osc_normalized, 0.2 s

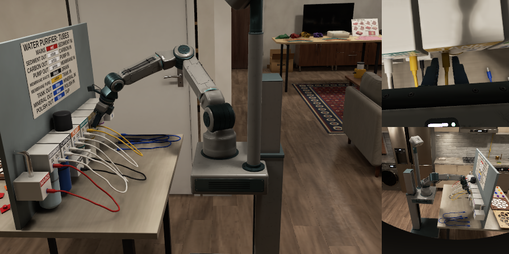R 634 -86 201, 49 -1 -87, -1 -100 0, 24. Base. Camera 23 1564 768, 10 -94 -33, -100 -9 -4

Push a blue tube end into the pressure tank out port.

[-0.087, -0.040, 0.111, 0.001, 0.007, 0.005, 0.57, 0.000, 0.000, 0.000]
